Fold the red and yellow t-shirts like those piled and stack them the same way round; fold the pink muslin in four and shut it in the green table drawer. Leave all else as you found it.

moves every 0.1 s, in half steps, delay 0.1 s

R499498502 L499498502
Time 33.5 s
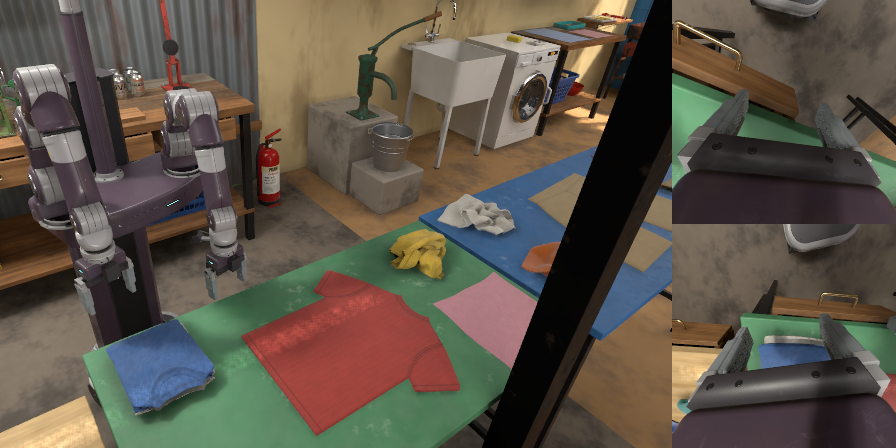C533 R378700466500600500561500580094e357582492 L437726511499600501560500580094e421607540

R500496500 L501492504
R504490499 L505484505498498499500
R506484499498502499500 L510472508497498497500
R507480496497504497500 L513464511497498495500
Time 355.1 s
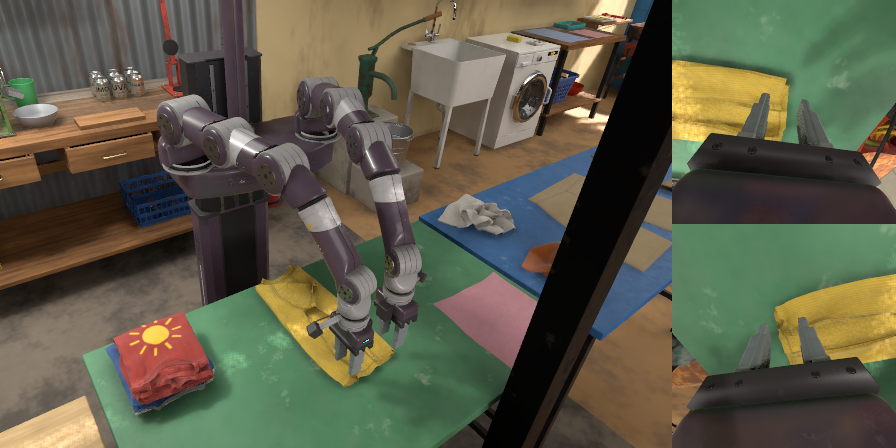C533 R519710434500600500441500580040e480607468 L545710455500600500559500420040e525605503

L501498504
hold
hold
hold
R498502500 L499504502
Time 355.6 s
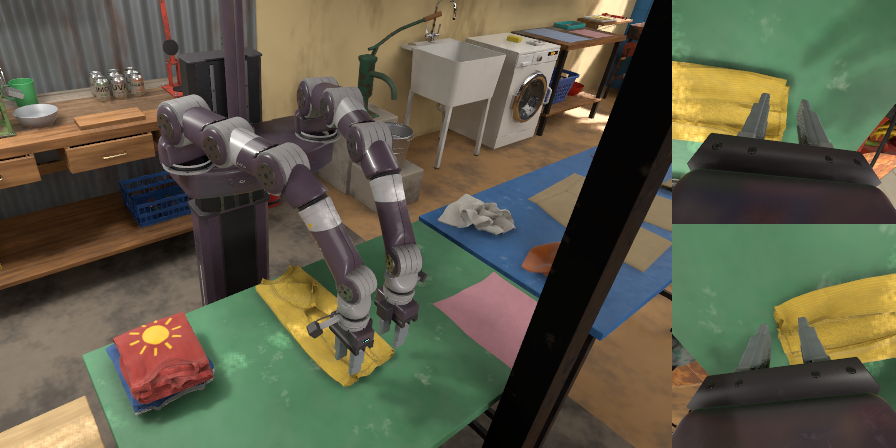C533 R519710434500600500441500580040e480607468 L545710455500600500559500420040e525605503

R499514502e500522498 L499516502e501522498
R499530502e500536500 L499530502e500534500
R499538502e500544500 L499536502e502540500
R500530500e500540500 L498530500e500536500
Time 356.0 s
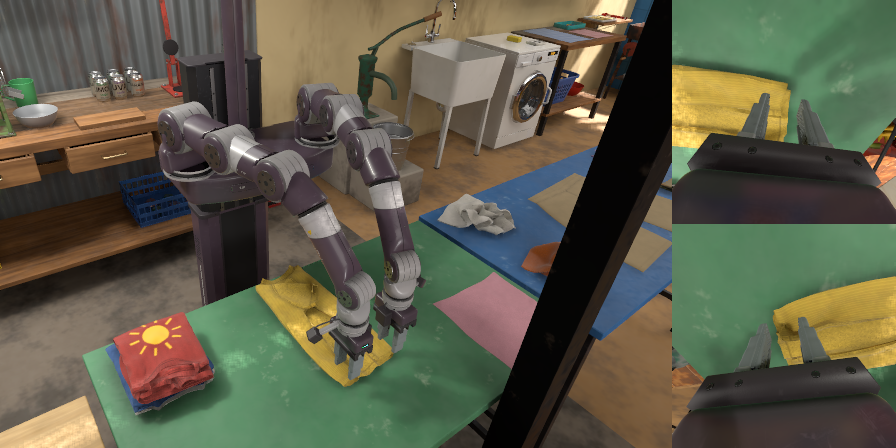C533 R519715434500600500441500580040e480611468 L545715455500600500559500420040e525609503

R499516502 L499518502
hold
hold
hold
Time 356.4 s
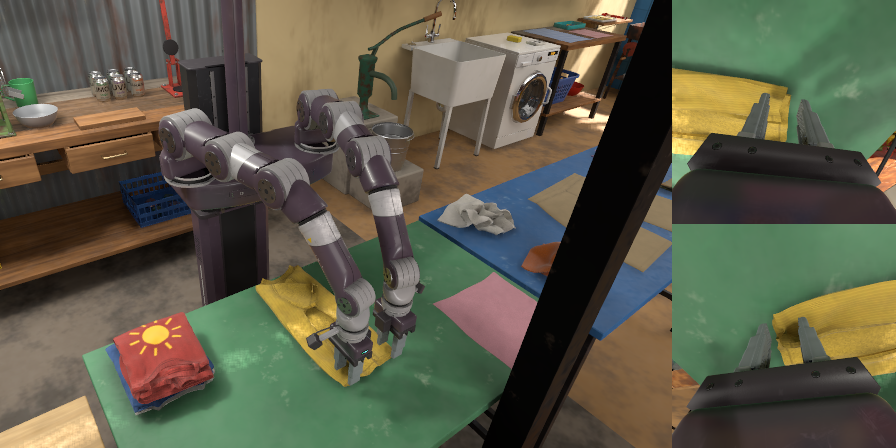C533 R519718434500600500441500580040e480615468 L545719455500600500559500420040e525614503

R498500500 L498500500
R499504502502500501500 L496504501500500502500
R499506502503500503500 L497508503503500503500
R500508502503500503500 L497512505505500503500
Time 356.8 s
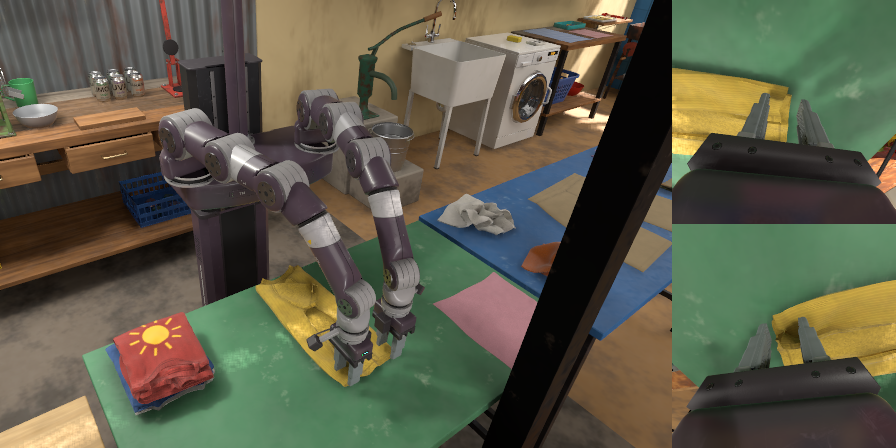C533 R519719434499600501441498580040e480617468 L545720455499600501559501420040e525615503

R501510504505500503500 L495514503505500503500
R501510504505500503500 L495514503505500503500
R499508502505500503500 L495510503503500503500
L497506503
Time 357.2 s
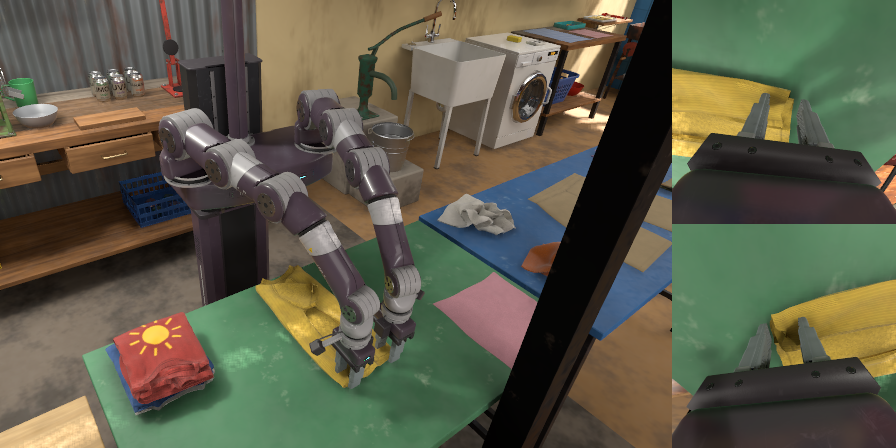C533 R520722434496600505441494580040e479624469 L544723455496600505559506420040e525621503

hold
hold
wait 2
R499500502 L499500502
R499502502 L499502504
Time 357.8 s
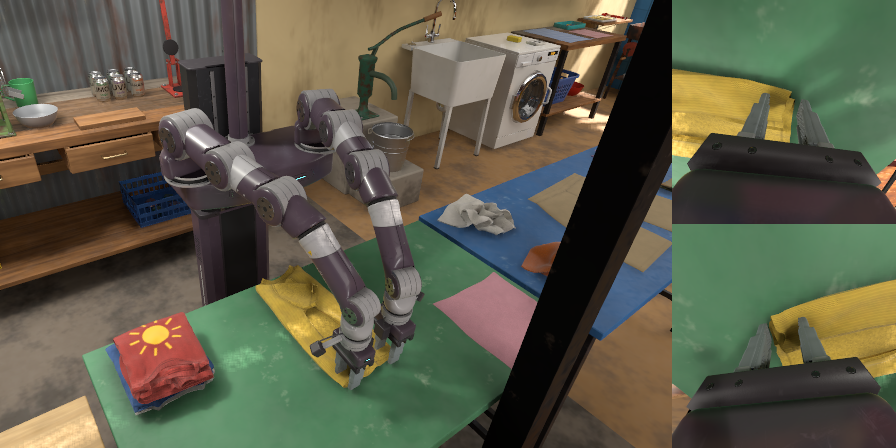C533 R520722434496600506441493580040e479626469 L544724455496600505559507420040e525622503

R497504503 L499504504
R497504503 L499504502
R497504503 L499504502
R499504502 L499504502
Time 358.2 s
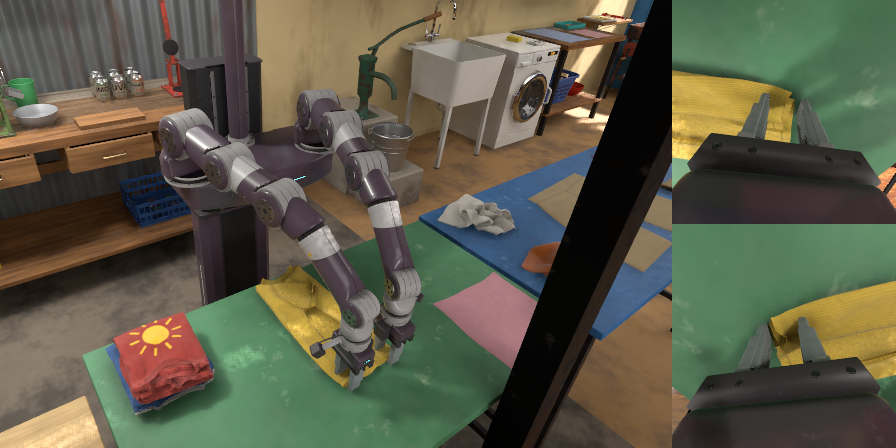C533 R520723434496600506441493580040e479627469 L544725456496600505559507420040e525623503

R497504503 L499504502
R497504503
L499504502
hold
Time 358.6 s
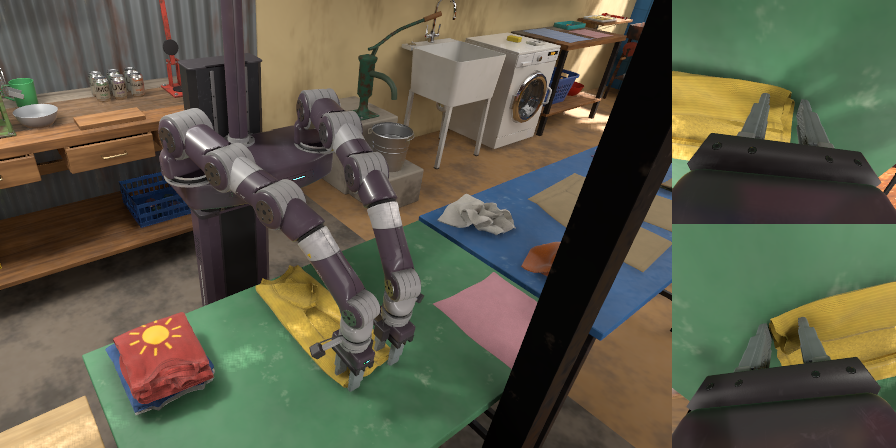C533 R520724434496600506441493580040e479628469 L544725456496600505559507420040e525624503

hold
hold
R497504503500500500490 L499504502500500500460
R497504503500500500490
R499504502498500500490 L499504502
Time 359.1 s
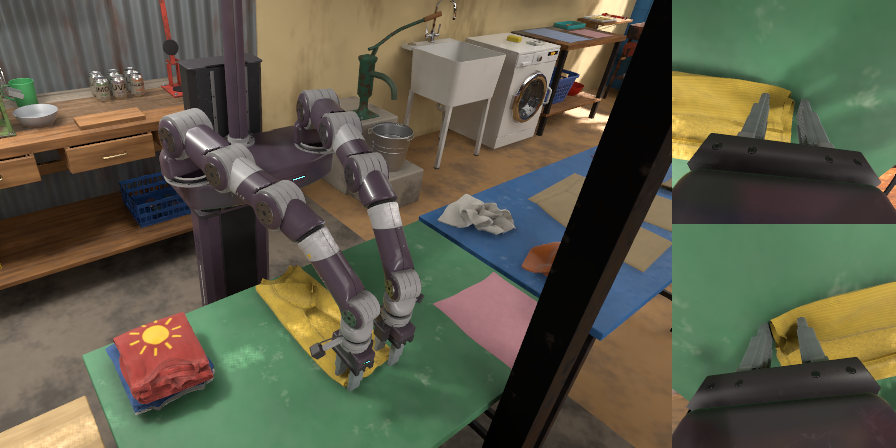C533 R520724434496600506441493580030e479629469 L544725456495600505559507420031e525625503

R499504502498500500490
R498506500500500498490
R498506500500500498490
R498504500500500500494
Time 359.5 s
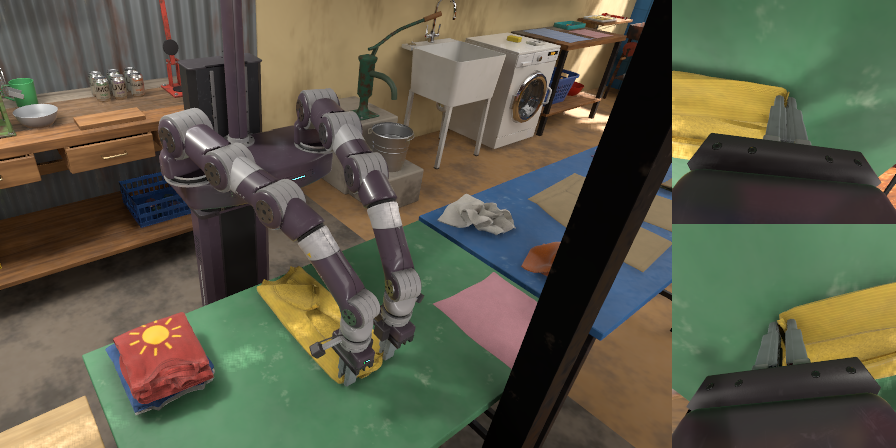C533 R520724434496600506441493580012e479628469 L544725455496600505559507420004e525625503

R498504500500500500494
hold
R497504503
L499504504
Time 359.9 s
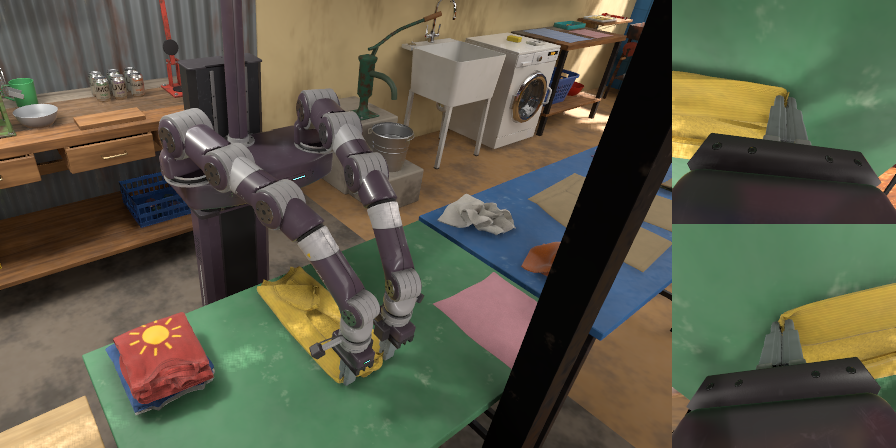C533 R520724434496600506441493580005e479628469 L544725455495600505559507420004e525625503

R497504503499500502490
hold
R497504503500500500500
hold
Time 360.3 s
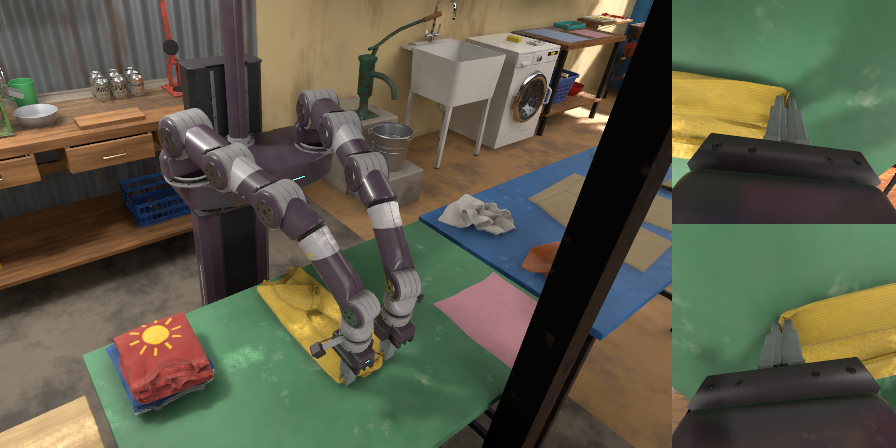C533 R520723434496600505441493580005e479628469 L544725456495600505559507420004e525624503

hold
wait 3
L499506502
hold
L499504504
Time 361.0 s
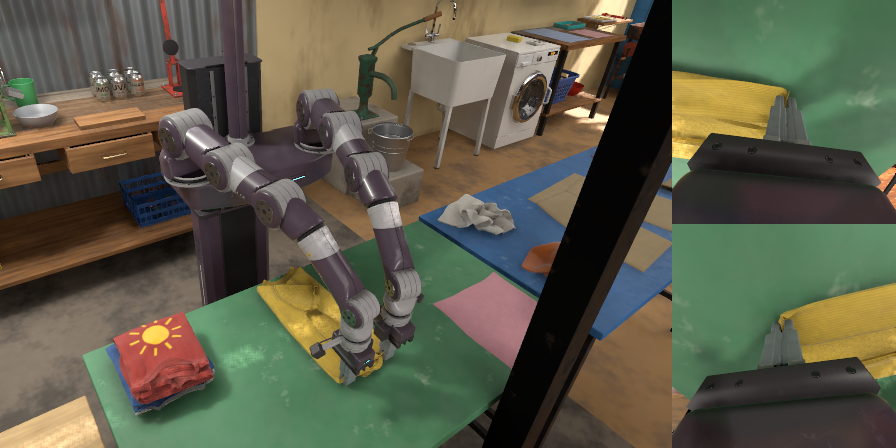C533 R520723434496600506440493580005e479628469 L544725455495600505559507420004e525624503

hold
hold
hold
hold
R497498503 L499498504
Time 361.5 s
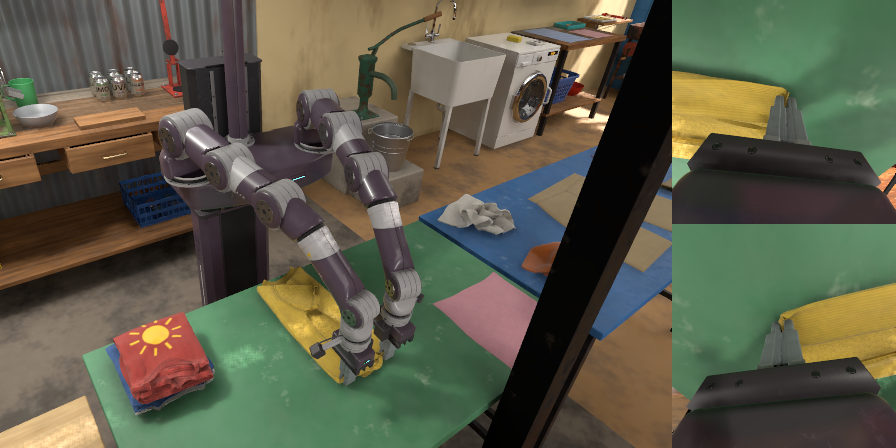C533 R520723434496600506440493580005e479628469 L544725455495600505559507420004e525624503

R497490503 L497490505
R495480503502502500500 L497480505
R495470505501502498500 L495470505499500502500
R494460508501500498500 L494460508
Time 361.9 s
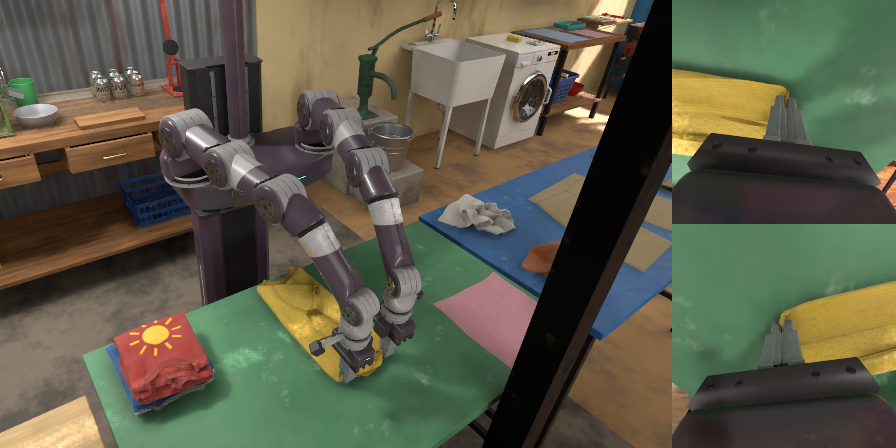C533 R520721434497600506441493580004e479624468 L544722456495600505559507420004e525621503

R492452508503500497500 L490452511499500504500
R487446513503502497500 L487446515499500504500
R484442518505502497500 L484442520498500507500
R479438526505500497500 L478440528498500507500
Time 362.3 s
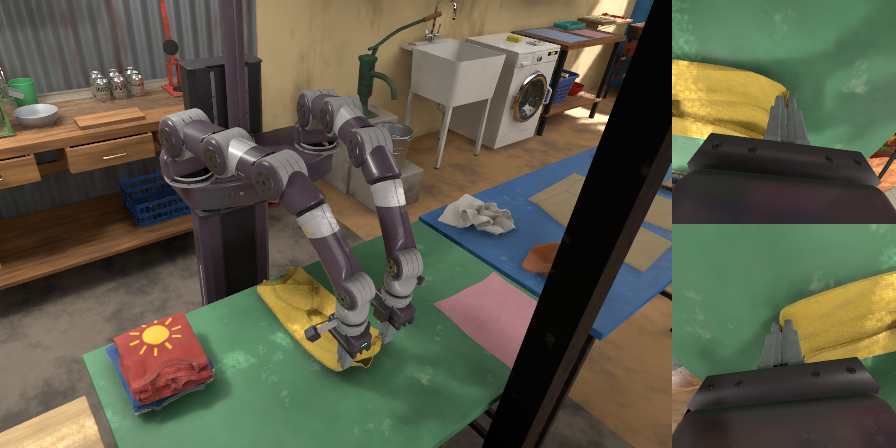C533 R518711437499600508441493581004e479610467 L542712458493600503559507420004e526608503

R475438533505500497500 L475440533499500506500
R471444540507500496500 L470442538500500508500
R469448542508500498500 L467448541500498508500
R466452545508502498500 L464454546500500508500
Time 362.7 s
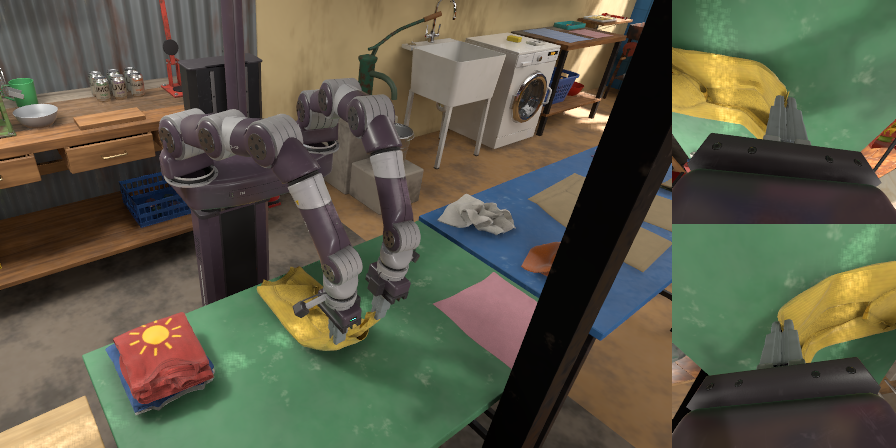C533 R512698444503599512441492580004e476592468 L536699465487599501559508420004e525591507

R462458548508502498500 L460458549500500508500
R459462553508500498500 L459462553502500508500
R458466557510500498500 L456468558502500510500
R458474557510500498500 L454476558500500510500
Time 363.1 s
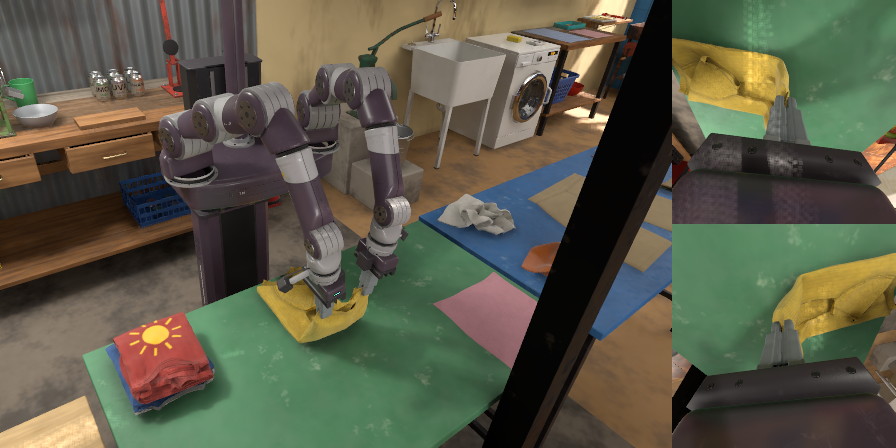C533 R503689455505598517441489580004e471578472 L527690476482598501559511420004e522578512

R457482560510500498500 L454482558500500508500
R455488560510502498500 L455488560502500510500
R453492561508502500500 L453492563502500510500
R453496563510500500500 L453496561502498510500
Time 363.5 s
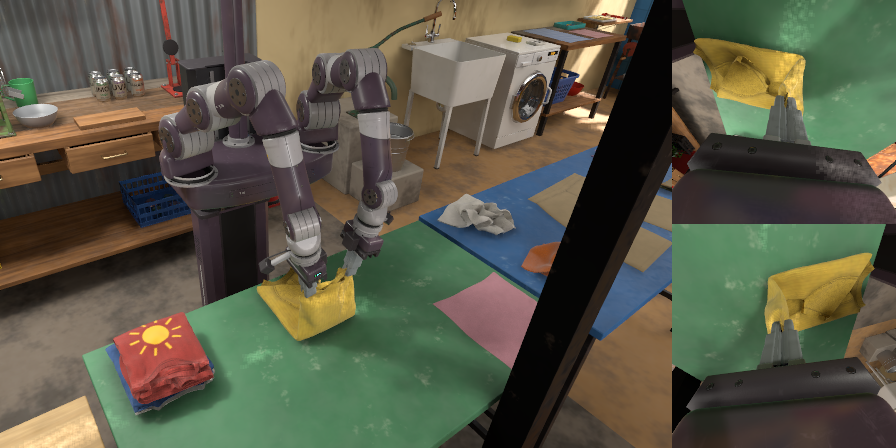C533 R494686467507597523442485580004e467569475 L517687489476597500559515420004e519570518

R455500562510500500500 L455502560502498510500
R456508558510502498500 L457510560502500510500
R458516557510502498500 L456516558502500510500
R460522555511500502500 L457522553504500509500
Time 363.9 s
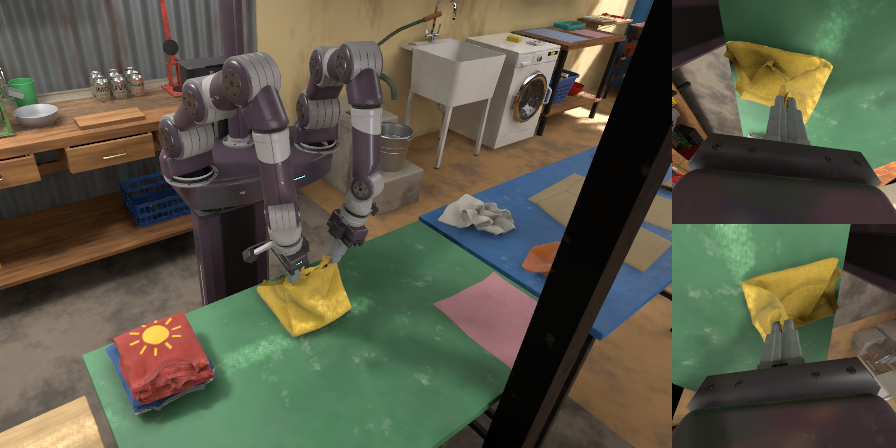C533 R484687480508595530442480579004e465566477 L507688502470595501558520421004e517567522

R461526551509500502500 L459526553506500509500
R462530548509502502500 L464530548506498507500
R466534545509502502500e514534488 L466536545506498507500
R469540542507500504500e519542485 L469540542506500507500
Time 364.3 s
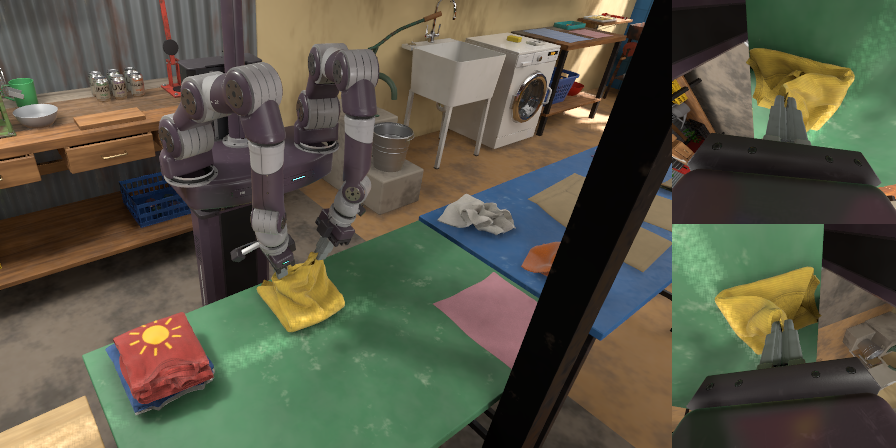C533 R475693491507593536443474578004e466570476 L499695512464593504558526423004e515571522

R470544538508500506500 L472542538506500507500
R474546529508500506500 L476546530508500506500
R479548524507500504500 L481548523508500506500
R484546518507500504500 L486546518507500504500e506552474
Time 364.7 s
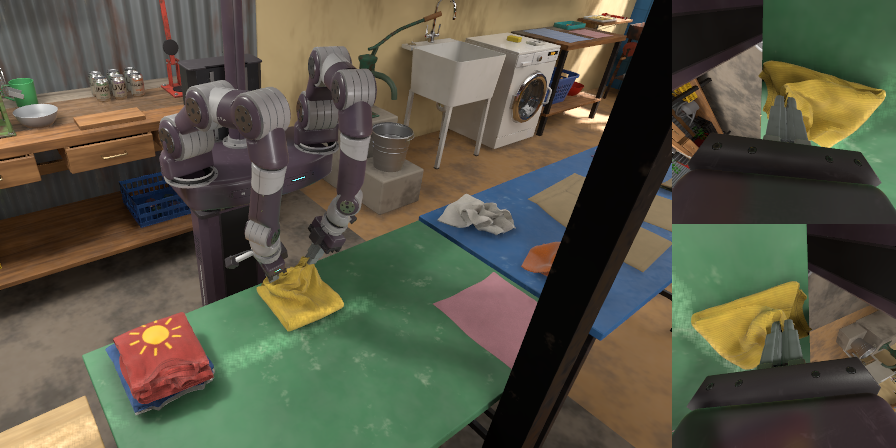C533 R469704498503591542444467576004e470581473 L493705520459591510556533424004e515582520

R489542513507500504500 L489542515507500504500
R492536508505500505500 L492536508505500505500
R493530506503500503500 L493530506503500503500
R497522505502502501500 L497522505502500501500
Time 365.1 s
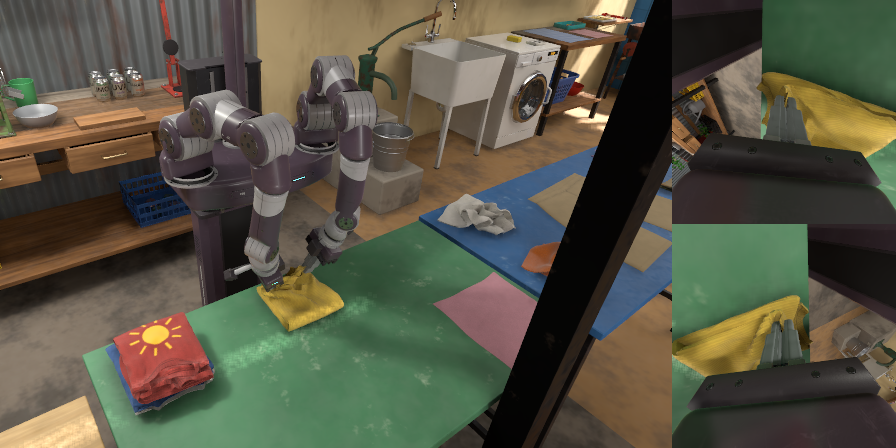C533 R467713501499589546445461574004e472592470 L491714522456589514555539426004e516592515

R497516503502502501500 L499516504502500501500
R499508502 L499508502
hold
hold
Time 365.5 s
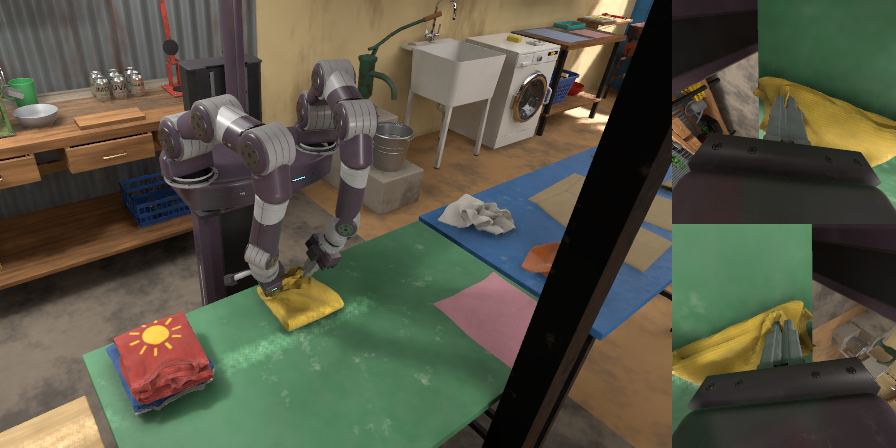C533 R467716501499588547447459574004e473597469 L491717522455588515554540426004e517597514

hold
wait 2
R499500502500500500530 L500500502500500500530
hold
hold
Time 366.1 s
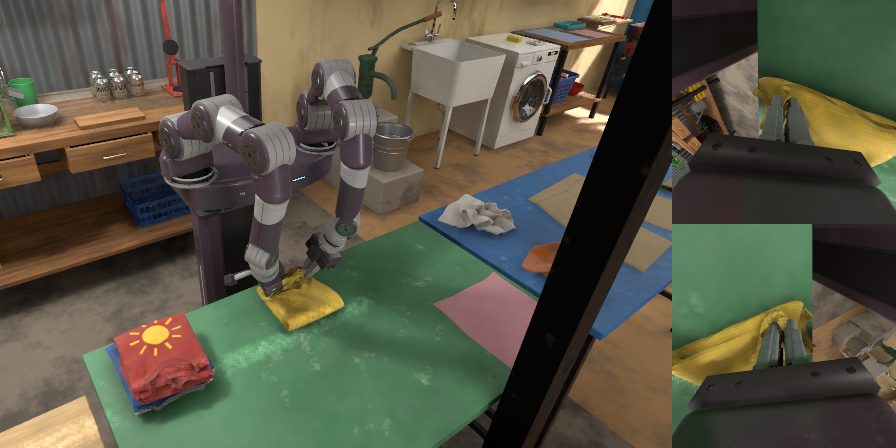C533 R467716501499588547446460574026e473597469 L491718522455588515554540426025e517597514

hold
hold
L498498500
hold
R499498502500498500500 L499498502
